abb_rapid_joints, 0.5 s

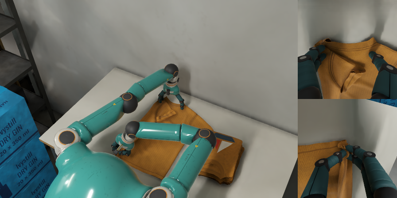R joints 120 27 -79 117 82 -62 21, 299 168 32, -6 43 -90, -11 89 43, 0, tips 0 -10 145, 12 3 147, -12 1 146. L joints 119 22 -80 8 -86 88 -71, 716 151 18, 2 1 -100, 12 -99 -1, 109, tips 0 64 146, 12 -63 147, -12 -63 146. Torso joints 353. Camera -362 -589 1327, 55 46 -70, 60 -80 -5
T_ROB_R: MoveAbsJ [119.8,27.4,-78.7,117.4,81.6,-61.5,21.2], vmax, fine, tool0;
T_ROB_R: g_MoveTo 0.0;
T_ROB_R: Set_thumb [0.0,-9.5,144.8];
T_ROB_R: Set_index [11.5,3.3,146.7];
T_ROB_R: Set_middle [-11.5,1.0,146.2];
T_ROB_L: MoveAbsJ [119.4,21.8,-79.8,8.4,-86.3,88.3,-71.1], vmax, fine, tool0;
T_ROB_L: g_MoveTo 109.3;
T_ROB_L: Set_thumb [0.0,63.8,145.5];
T_ROB_L: Set_index [11.5,-62.7,147.1];
T_ROB_L: Set_middle [-11.5,-62.5,146.4];
Set_torso [352.7];

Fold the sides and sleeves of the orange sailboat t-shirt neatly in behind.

T_ROB_R: MoveAbsJ [120.0,27.4,-78.6,117.3,81.8,-61.6,21.1], vmax, fine, tool0;
T_ROB_R: Set_thumb [0.0,19.3,127.5];
T_ROB_R: Set_index [11.5,-19.2,133.1];
T_ROB_R: Set_middle [-11.5,-21.3,133.1];
T_ROB_L: MoveAbsJ [117.3,29.2,-75.8,24.3,-90.8,86.1,-63.9], vmax, fine, tool0;
T_ROB_L: g_MoveTo 108.3;
T_ROB_L: Set_thumb [0.0,64.6,145.6];
T_ROB_L: Set_index [11.5,-61.8,146.7];
T_ROB_L: Set_middle [-11.5,-61.3,147.4];
Set_torso [351.2];
